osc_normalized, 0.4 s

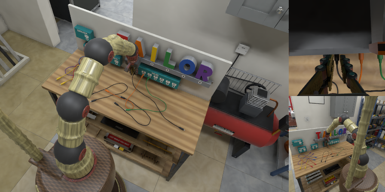R 738 31 77, 26 1 -97, 0 -100 0, 15. Base. Camera -145 -344 1164, 55 17 -82, 41 -91 9

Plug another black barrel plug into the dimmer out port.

[-0.018, -0.012, 0.038, 0.000, 0.000, 0.000, 0.30, 0.000, 0.000, 0.000]
